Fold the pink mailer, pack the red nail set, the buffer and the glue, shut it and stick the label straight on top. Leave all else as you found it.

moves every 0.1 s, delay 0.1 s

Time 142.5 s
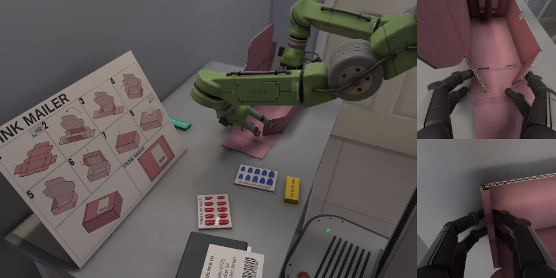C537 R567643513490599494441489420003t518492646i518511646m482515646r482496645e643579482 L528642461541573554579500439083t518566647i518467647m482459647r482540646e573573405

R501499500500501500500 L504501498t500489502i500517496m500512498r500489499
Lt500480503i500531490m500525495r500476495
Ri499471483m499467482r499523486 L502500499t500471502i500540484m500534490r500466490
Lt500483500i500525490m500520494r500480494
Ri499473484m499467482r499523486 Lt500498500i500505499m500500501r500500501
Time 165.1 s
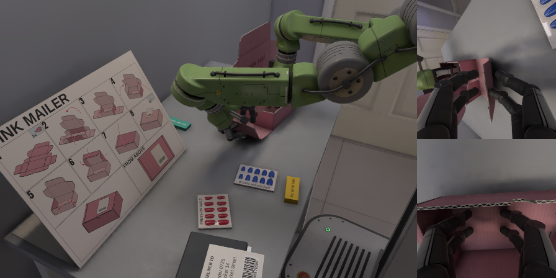C537 R560647498499600500438500422049t518467647i518532647m482534647r482466647e636579483 L524634447550573546446568450025t519521646i518480647m482480646r482514646e567574404

L500503509495490508500t500495500i500505500m500504500
Ri500515502r500503501 L500503509494488510500t500495500i500505500m500504500
L500503508495489508500i500505500m500504500r500501500
R502512498 L500502506497492506500t500495500i500505500m500504500
L499502504t500501500i500505500m500504500
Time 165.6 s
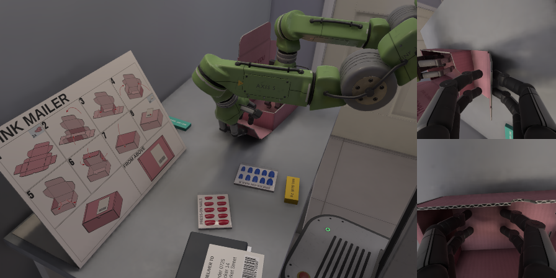C537 R560647498499600500438499422049t518467646i518532647m482534647r482467647e635579483 L524636451530583547448555435012t519515647i518487647m482485646r482518646e579578402

Rm500499500 Lt500501500i500505500m500504500
Li500505500m500504500
Ri500516501 L499500501499500500500i500506499m500505500
L500499501m500505500
Rr500503500 L501496502498500501500i500503500m500505500
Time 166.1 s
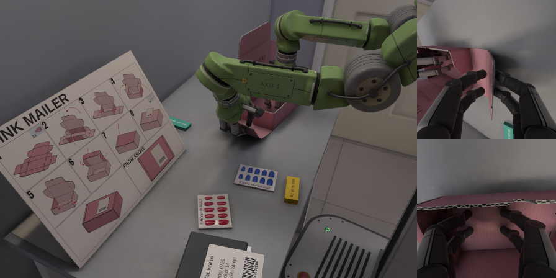C537 R560647498499600500438500422051t518467646i518534647m482534647r482466647e635579483 L524636451529584546447554434007t519517647i518494646m482491647r482519646e580578402

L503488505495499503500m500505500
Rm500499499 L505481509492499505500t500494498i500505498m500505498r500494499
Rm500499500r500504501 L507478512491500507500t500489496i500512494m500511494r500486496
Ri500513502 L509479515490500507500t500485494i500518490m500516490r500481492
Rr500504501 L511481517490499507500m500513492
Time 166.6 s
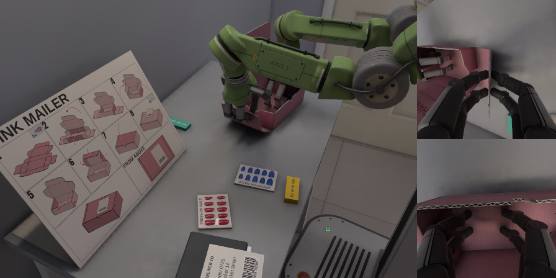C537 R560647498499600500438500422052t518467646i518535646m482533646r482466646e635579483 L528627456519592534443538427000t519513646i518498645m482499644r482513645e585575402

L513485519490499507500
Ri500512502 L514488521489500507500r500486494
L513490520490500506500
Rt500500501i500511503r500505501 L510493516493500505500
L507495512496500504500
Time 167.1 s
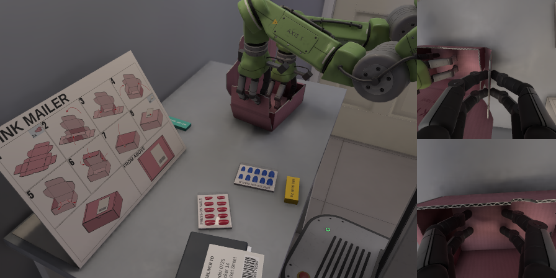C537 R560647498499600500438499422052t518467646i518535646m482533646r482466646e635579483 L535621465506598516440517421000t519513646i518499645m482499644r482513645e585573403

L503496506
Ri500510502 L500497502500500500500
Ri500510502m500501500
hold
Ri500509502 L499499500500500500500t500493497i500510495m500508496r500491497
Rt500499500 Lt500498499i500502499m500502499r500498499
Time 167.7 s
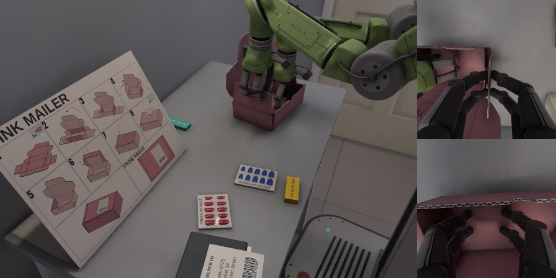C537 R560647498499600500438499422051t518468647i518535647m482533647r482467647e635579483 L536620467504599515440514421000t519513646i518499645m482499644r482513645e585573404

Ri500508502 Lt500501500i500499500m500499500r500501500
Lt500501500i500499500m500499500r500501500
Lt500502500i500498500m500498500r500502500
Ri500507502 Lt500502500m500498500
Rt501499499 Lr500502499
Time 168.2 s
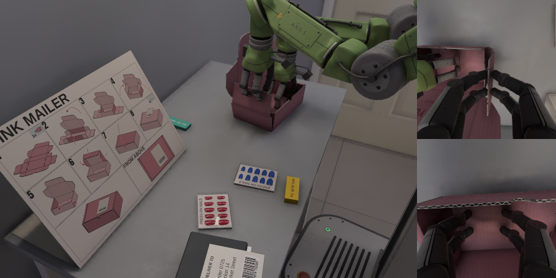C537 R560647498499600500438499422051t518467647i518535647m482533647r482467647e635579483 L536620467504599515440514421004t519516646i518496645m482496644r482516646e585572404

Li500499500
Ri500506502
Rt499500500
L498501499501500499500t500499499
Rt499500501i500505502r500505500 L496503496503500497500
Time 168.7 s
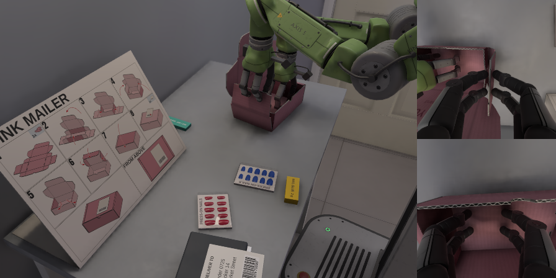C537 R560647498499600500438499422052t518467646i518535647m482533647r482466647e635579483 L535620467505599515440515421006t519517646i518495645m482495645r482517645e585572403

L493504491507500495500r500499500
L489506486511500492500r500498500
L486508482514501490500r500497501
Ri500504502r500506500 L484508481515501489500r500497501
L483506483513500488500r500497500
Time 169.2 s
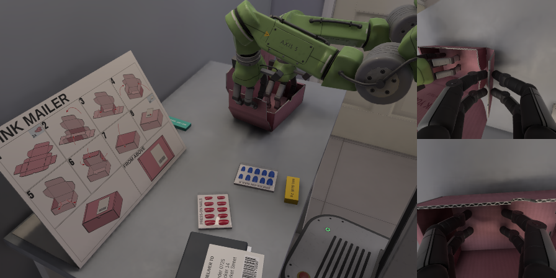C537 R560647498499600500438499422052t518467647i518535647m482533647r482466647e635579483 L530623459520591535444540428005t519517646i518495645m482495645r482516646e585574402

L483503485511500486500t500499500
L482500487510500485500t500498500
Ri500503501 L481500487508500486500
Rt501501499 L482503485507500488500
L483511482505500491500i500495500m500495500
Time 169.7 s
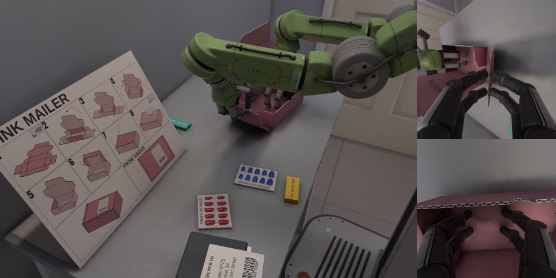C537 R560647498499600500438499422052t518467647i518535647m482533647r482466646e635579483 L521623452542575551458566437004t519515646i518495645m482495645r482514645e570571404

Ri500502502 L484519481504500495500t500501501i500490501m500491501r500501501
Rr500507501 L488526485503500497500i500490501m500491502r500502501
Rt499499501i500502502 L493529492503500498500m500493502
Ri500502502 L500529502503499498500
Ri500502502 L507526511503499498500
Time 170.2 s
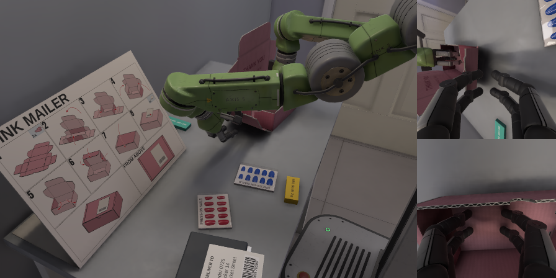C537 R559647497499600500438499422051t518467647i518534646m482533646r482466647e635579483 L516636446548568556464573443015t519516646i518485646m482485646r482515646e560574403

Ri500502502 L513520518503499498500i500499500
Rr500508500 L515514521503499498500
Ri500502502 L514507520
Rr500509500 L513501519500500500500
L513497518
